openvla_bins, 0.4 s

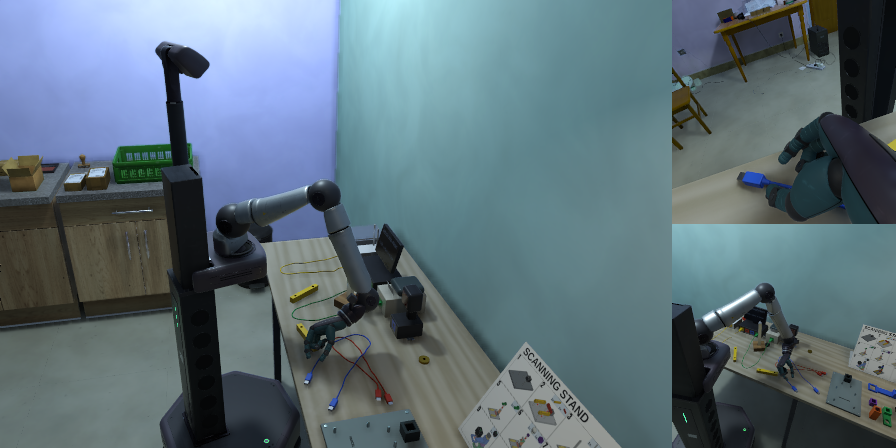R -61 394 1610, -23 88 -41, -96 -14 24, 14, tips 15 27 124, 15 67 125, 6 44 74, -10 40 66, -22 39 59. Base. Camera 1096, 2 -90 -43

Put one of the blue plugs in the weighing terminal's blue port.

117 156 110 144 129 123 37 128 128 128 128 128 128 128 128 128 128 128 128 128 128 128 128 128 128
